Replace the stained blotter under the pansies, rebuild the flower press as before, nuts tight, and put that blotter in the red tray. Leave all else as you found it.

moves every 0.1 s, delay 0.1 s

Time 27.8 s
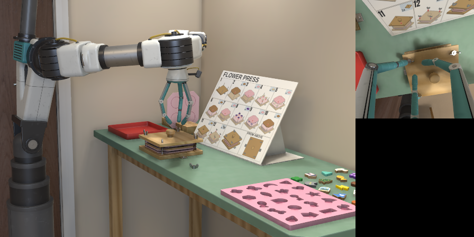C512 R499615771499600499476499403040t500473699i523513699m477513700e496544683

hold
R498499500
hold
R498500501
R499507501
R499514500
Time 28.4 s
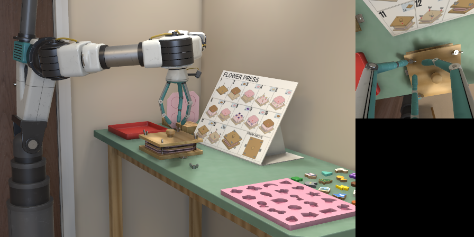C512 R499615771500600500476500403040t500473699i523513699m477513700e496544683

R499518500
R499515500
R499509500
R499504501501497499500
R501500501501483499500
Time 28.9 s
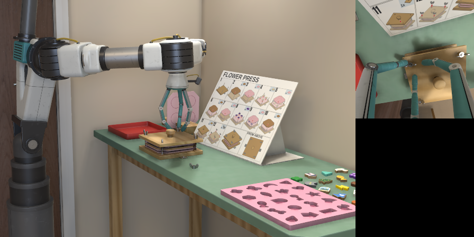C512 R499622771500600500477500403040t500473699i523513699m477513700e496547683

R502499500500466500500e500500499
R504498501500453500500
R505499501500448500500
R504498502500447500500t500501500
R502499502500446500500
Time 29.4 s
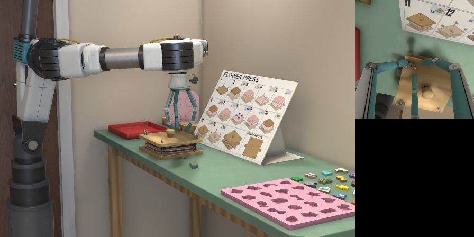C512 R501622772500600500529500404041t500473699i523513699m477513700e496547683

R500499503499446500500e501501504
R498499503499445500500t500502500
R497499502499445500500
R495500500499444501500
R495500499499444501500
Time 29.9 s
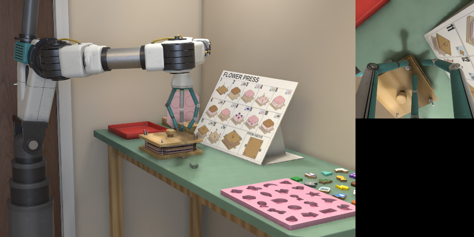C512 R504621775501600501588500452039t500476699i523513699m477513700e497547685

R495500498499447500500t500498500e500501502
R499499501500462500500
Rt500498500
hold
hold
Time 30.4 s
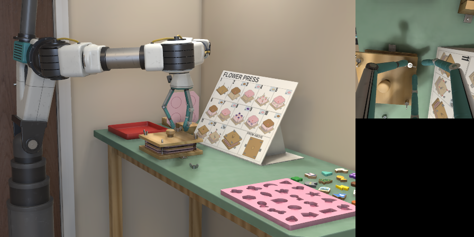C512 R503622775500600500600500507040t500473699i523513699m477513700e497548686

hold
R498499499
R498499498
R501499490
R507499484
R517499486
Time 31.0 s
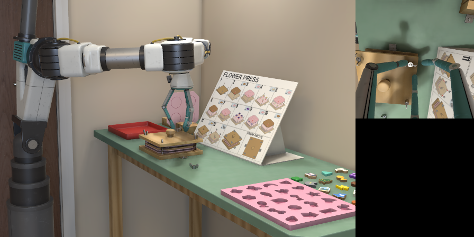C512 R503622774500600500600500507041t500473699i523513699m477513700e497548685

R524499496t500502500
R522499511
R514499523t500505500
R498498527t500506499
R484498524t500506499
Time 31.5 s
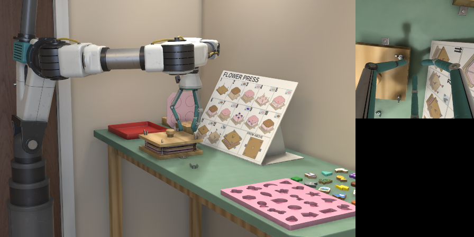C512 R511622776499600500600501507040t500474700i523513699m477513700e498548688

R473498512
R470498498
R478498483t500496501
R490498474t500494501
R507499475500500500500t500493501
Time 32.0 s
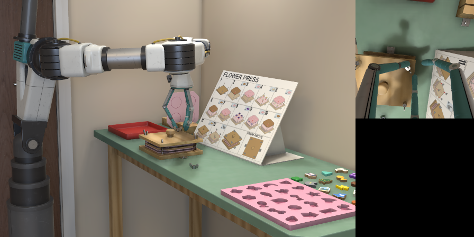C512 R503621776500600500600500507037t500479699i523513699m477513700e498548689

R519499481t500494501
R526499496e500499499
R524499510e503499513
R513499523t500504499e505498523
R499499528t500506499e505500526
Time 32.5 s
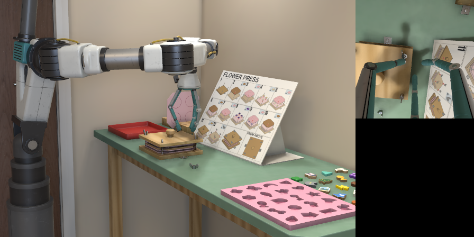C512 R510621773499600500600501507044t500468701i523513699m477513700e497548684

R484498525t500506499e503498518
R474498515t500505499
R472499498
R477498483t500497501
R492498474t500495501
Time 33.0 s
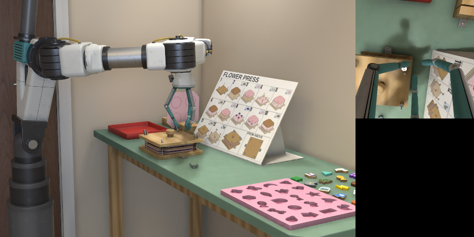C512 R504621778500600500600500507037t500478698i523513699m477513700e498547690

R506499473t500494501
R519499483
R526499495t500498500
R523499512t500501500
R514499523t500504500
